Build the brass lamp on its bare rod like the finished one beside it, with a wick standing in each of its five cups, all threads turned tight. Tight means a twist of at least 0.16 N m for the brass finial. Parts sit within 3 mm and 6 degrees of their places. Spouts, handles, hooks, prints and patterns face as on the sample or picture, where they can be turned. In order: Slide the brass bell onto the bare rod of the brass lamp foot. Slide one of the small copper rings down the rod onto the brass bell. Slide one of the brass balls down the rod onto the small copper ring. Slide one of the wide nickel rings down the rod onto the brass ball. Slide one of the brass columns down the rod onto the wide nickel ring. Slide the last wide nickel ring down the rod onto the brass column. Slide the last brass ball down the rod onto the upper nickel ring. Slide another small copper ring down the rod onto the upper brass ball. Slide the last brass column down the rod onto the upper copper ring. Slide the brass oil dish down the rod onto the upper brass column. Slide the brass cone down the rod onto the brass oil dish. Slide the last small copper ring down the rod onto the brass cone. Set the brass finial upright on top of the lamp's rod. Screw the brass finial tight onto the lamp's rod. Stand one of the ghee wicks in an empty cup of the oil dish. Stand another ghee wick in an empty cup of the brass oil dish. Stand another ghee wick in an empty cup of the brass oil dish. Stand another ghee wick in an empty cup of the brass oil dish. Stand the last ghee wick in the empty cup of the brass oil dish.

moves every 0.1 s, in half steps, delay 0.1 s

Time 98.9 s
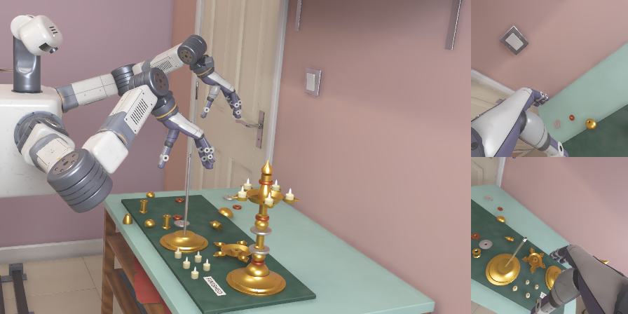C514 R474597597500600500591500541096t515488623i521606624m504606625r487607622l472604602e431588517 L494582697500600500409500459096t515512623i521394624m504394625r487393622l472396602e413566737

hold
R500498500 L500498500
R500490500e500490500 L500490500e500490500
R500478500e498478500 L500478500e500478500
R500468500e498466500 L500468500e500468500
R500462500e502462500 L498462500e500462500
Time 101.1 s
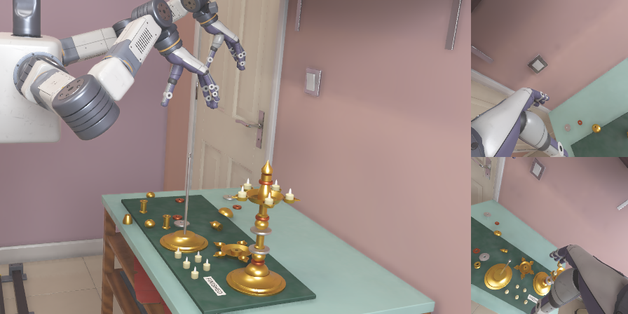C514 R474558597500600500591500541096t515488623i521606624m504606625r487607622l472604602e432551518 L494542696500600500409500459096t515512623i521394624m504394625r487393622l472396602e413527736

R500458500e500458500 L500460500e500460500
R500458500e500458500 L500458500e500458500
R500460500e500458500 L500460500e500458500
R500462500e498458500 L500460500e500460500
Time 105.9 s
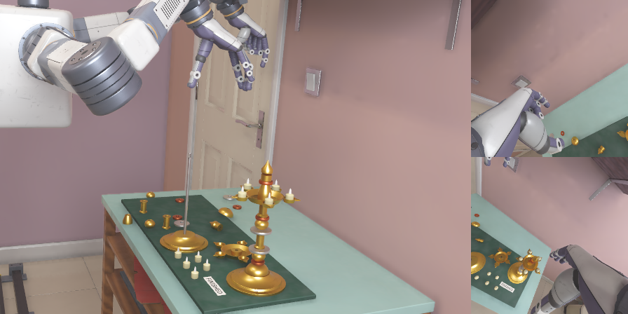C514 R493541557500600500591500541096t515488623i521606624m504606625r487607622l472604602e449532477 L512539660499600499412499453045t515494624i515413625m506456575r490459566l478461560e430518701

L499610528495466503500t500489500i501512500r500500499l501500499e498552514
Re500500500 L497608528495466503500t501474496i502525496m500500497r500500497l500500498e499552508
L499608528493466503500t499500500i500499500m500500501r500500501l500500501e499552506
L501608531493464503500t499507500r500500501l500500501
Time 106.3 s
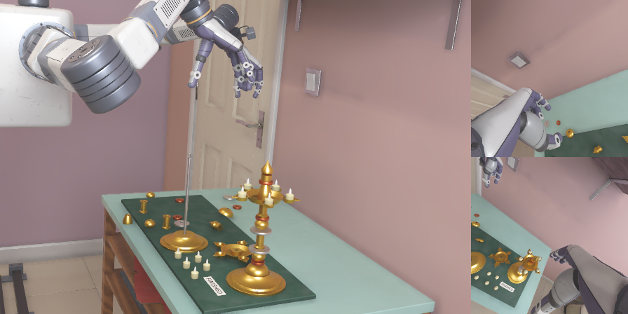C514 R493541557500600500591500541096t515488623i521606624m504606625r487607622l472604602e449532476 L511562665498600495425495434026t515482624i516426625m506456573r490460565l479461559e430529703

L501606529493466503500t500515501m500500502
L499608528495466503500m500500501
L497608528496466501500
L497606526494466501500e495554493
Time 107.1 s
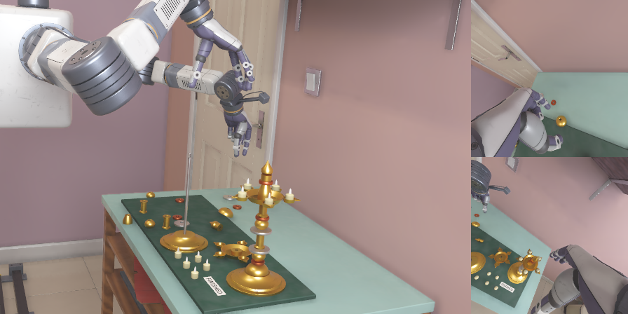C514 R493541557500600500591500541096t515488623i521606624m504606625r487607622l472604602e449532477 L511609677500599484468485406037t515489624i515418625m506457574r490460566l479461560e429553701

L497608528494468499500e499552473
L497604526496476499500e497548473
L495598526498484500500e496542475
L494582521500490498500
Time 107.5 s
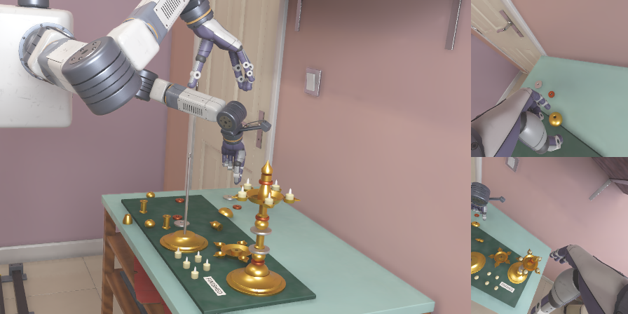C514 R493541557500600500591500541096t515488623i521606624m504606625r487607622l472604602e449532477 L511632683504598481489481402037t515489624i515418625m506457574r490460566l479461560e429564695

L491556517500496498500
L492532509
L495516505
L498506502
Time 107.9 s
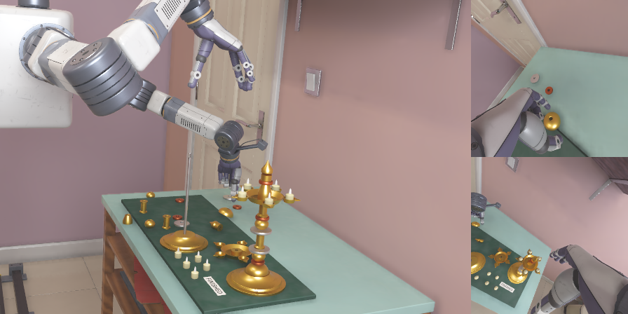C514 R493541557500600500591500541096t515488623i521606624m504606625r487607622l472604602e449532477 L509645687506598481493481402037t515489624i515418625m506457574r490460566l479461560e427570693

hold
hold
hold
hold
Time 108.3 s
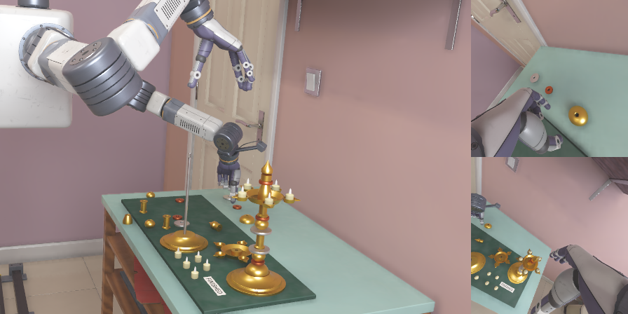C514 R493541557500600500591500541096t515488623i521606624m504606625r487607622l472604602e449532477 L509646687506598481493481402037t515489624i515418625m506457574r490460566l479461560e427570693

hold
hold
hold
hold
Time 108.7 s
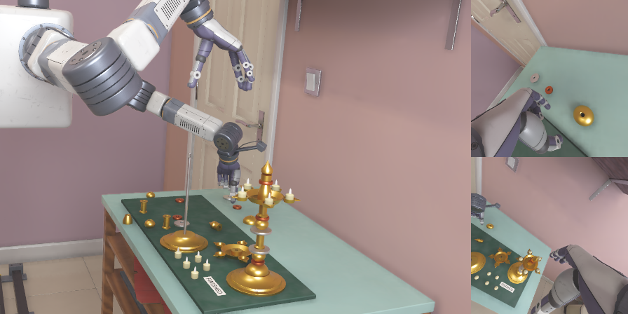C514 R493541557500600500591500541096t515488623i521606624m504606625r487607622l472604602e449532477 L509646687506598481493481402037t515489624i515418625m506457574r490460566l479461560e427570693

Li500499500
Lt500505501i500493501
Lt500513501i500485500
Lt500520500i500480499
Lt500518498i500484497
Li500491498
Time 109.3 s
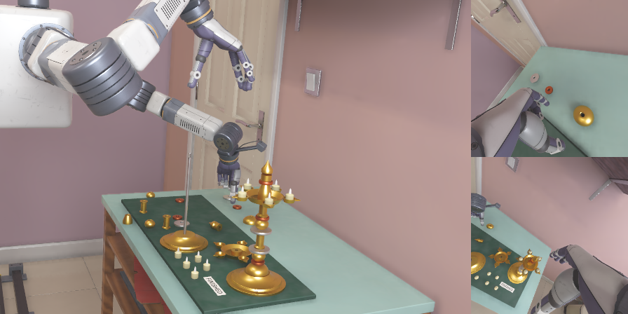C514 R493541557500600500591500541096t515488623i521606624m504606625r487607622l472604602e449532477 L509646687506598481493481402056t515501625i515403626m506457574r490460566l479461560e427570693

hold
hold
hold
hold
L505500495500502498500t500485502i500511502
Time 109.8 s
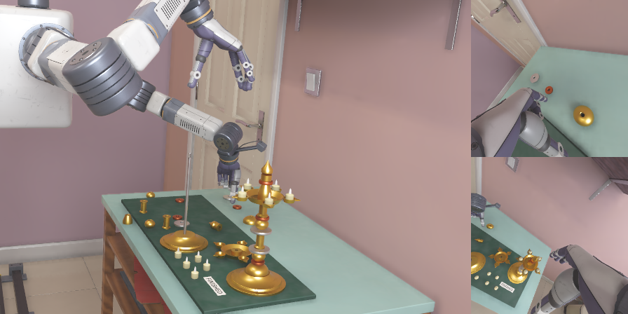C514 R493541557500600500591500541096t515488623i521606624m504606625r487607622l472604602e449532477 L509646687506598481493481402072t515512623i515394624m506457574r490460566l479461560e427570693

L510500490501506496500t500484501
L511500486504512491500t500486499i500515498
L511500484505518485500t500492494i500512493
L513500484505524483500t500494492i500512487
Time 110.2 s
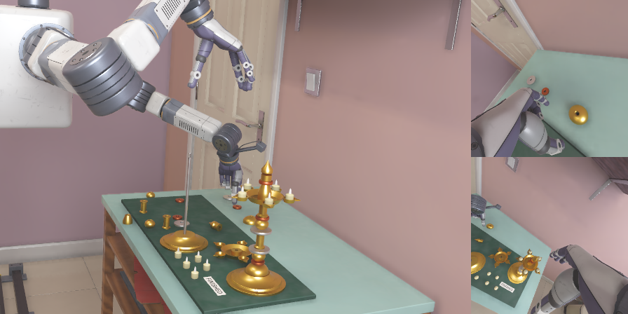C514 R493541557500600500591500541096t515488623i521606624m504606625r487607622l472604602e449532477 L511646685510598482486483402048t515496624i515410624m506457574r490460566l479461560e427570693

L515500484505526481500t500497494i500504493
L515500482504526478500t500497494i500502494
L515500482502526476500t500497498i500501500e481502525
L515498482500528476500t500491498i501507499m500500498r500500498l500500498e481500525
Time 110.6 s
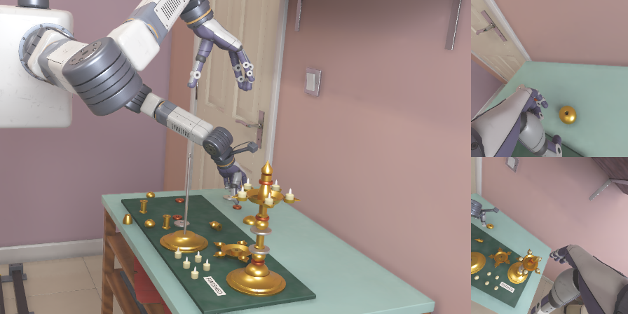C514 R493541557500600500591500541096t515488623i521606624m504606625r487607622l472604602e449532477 L515646681521596483466491407038t516490616i515418614m506457574r490460566l479461560e424572697

L515500484500528478500t500498498i500501500m500500499r501500500l501500500
L513502486498524479500t500495499i501505499m500500498r500500499l501500499
L512504488497522481500t500492499i501507498m500500497r500500497l501499498
L512508492498516487500t500502497i500497498m500500501r500500501l500500501
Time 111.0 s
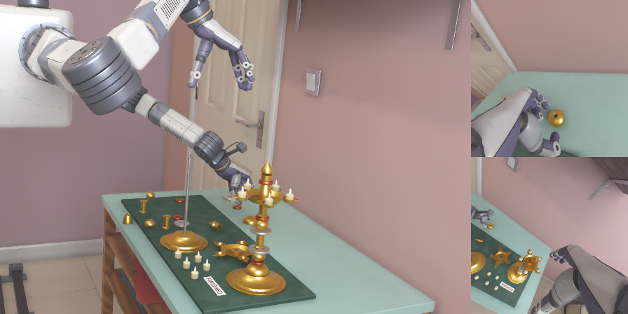C514 R493541557500600500591500541096t515488623i521606624m504606625r487607622l472604602e449532477 L518646678532592477447497415030t515485614i516422613m506457573r490460565l479461559e420573701

L511512494499510492500t500502499i500498500r500500501l500500501
L513516498t500507498i499493500r500500502
L510518502498502498500
L506514501
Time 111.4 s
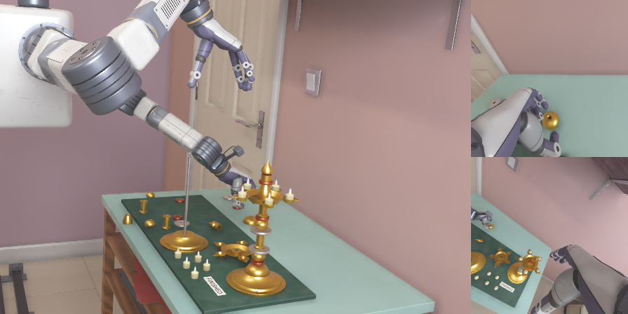C514 R493541557500600500591500541096t515488623i521606624m504606625r487607622l472604602e449532477 L521649677535590474442500419033t515486612i516420613m506457574r490460566l479461559e419575701

L504508501
hold
hold
hold
L503508507
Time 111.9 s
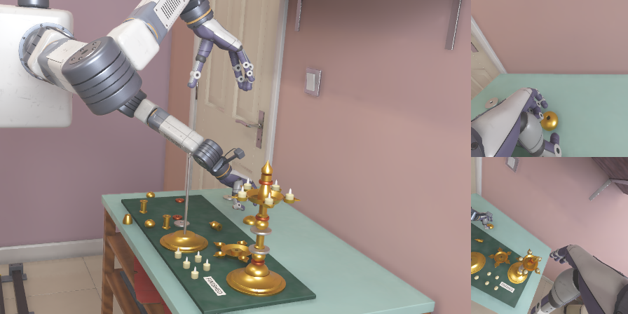C514 R493541557500600500591500541096t515488623i521606624m504606625r487607622l472604602e449532477 L522650677536590474441500419035t515488611i515419612m506457574r490460566l479461559e419576699

L508518514
L513530521
L516536523
L513540519
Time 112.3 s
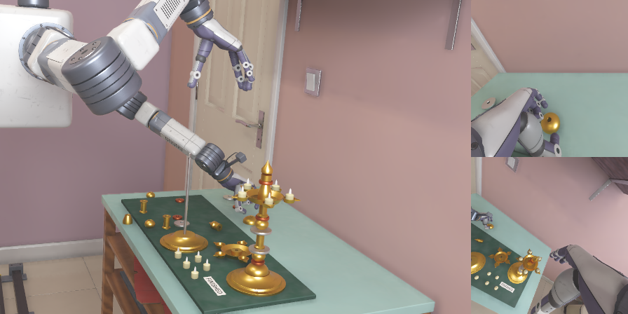C514 R493541557500600500591500541096t515488623i521606624m504606625r487607622l472604602e449532477 L524656681535590474441499419035t515488611i515419612m506457574r490460566l479461559e420578695

L506538509e511510472
L502532502
L500524500t501495495i501505495
L498516500
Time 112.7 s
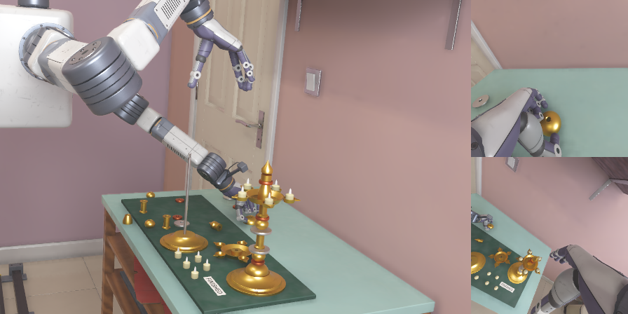C514 R493541557500600500591500541096t515488623i521606624m504606625r487607622l472604602e449532477 L525662682536590474441499419035t515488611i515419612m506457574r490460566l479461559e422579691

L500508500
Lt500496499i500503499
Lt499500500i500505500
hold
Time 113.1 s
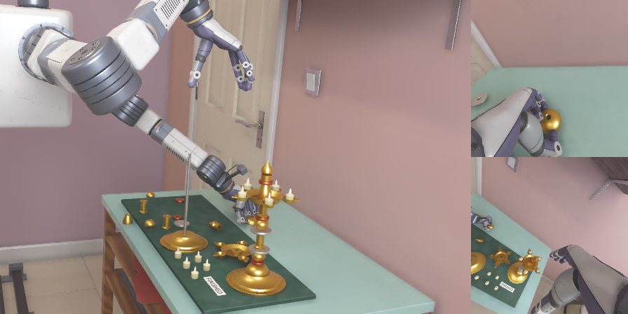C514 R493541557500600500591500541096t515488623i521606624m504606625r487607622l472604602e449532477 L525664682536590474441500419027t516483607i516425608m506457574r490460566l479461559e422580689

Lt500499500i500501500
Lt501490498i501507498m500500499r500500499l500500499
Lt501482495i502514494m500500497r500500497l500500497
Lt502476492i504520491
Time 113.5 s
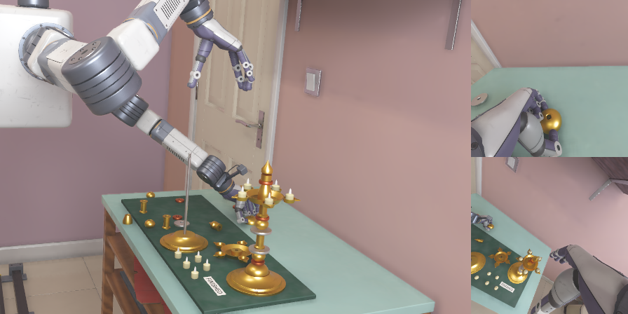C514 R493541557500600500591500541096t515488623i521606624m504606625r487607622l472604602e449532477 L525664682536590474441500419027t517483607i516426608m506456573r490460565l479461559e422580689

Lt501477492m500500497r500500497l501499497
Li504522490m500500497r500500497l501499498
L500498500m500500497l501499498
L500492500m500500497r500500497l500500498
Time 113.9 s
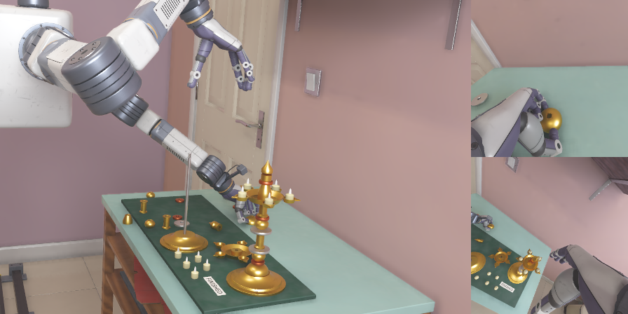C514 R493541557500600500591500541096t515488623i521606624m504606625r487607622l472604602e449532477 L525664682536590474441500419026t518481608i517425608m506456569r490460561l479460555e422580689

L502484500
L502476498m500500497r500499497l500500498
L497464495
L491452492
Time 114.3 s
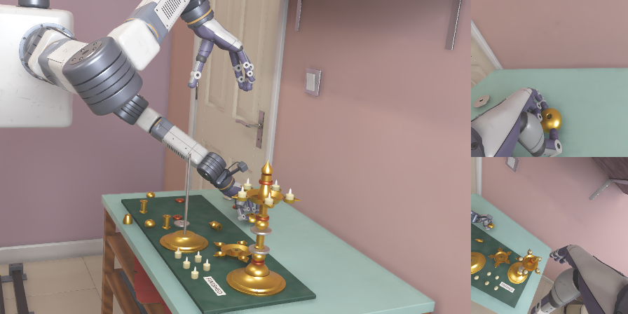C514 R493541557500600500591500541096t515488623i521606624m504606625r487607622l472604602e449532477 L525661682535590474441499419026t518482608i516425608m506456566r490459558l479460553e422579691

L478442478500502500500t500477490m500499498r499499498l500499499e485476548
L464438461500506500500e481474551
L452432449500512500500e478472553
L445426442500516500500m500499499r500498499l500499499e474470552
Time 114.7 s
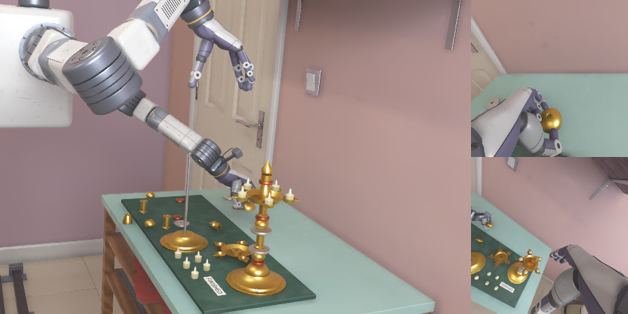C514 R493541557500600500591500541096t515488623i521606624m504606625r487607622l472604602e449532477 L519648676535590473439500420026t518481608i516425608m506455564r490458556l478459552e418575701

L444424439500518500500e477470547
L445424442500520500500e481470539
L445426442500520502500e484468534
L445426442500520502500e489468528
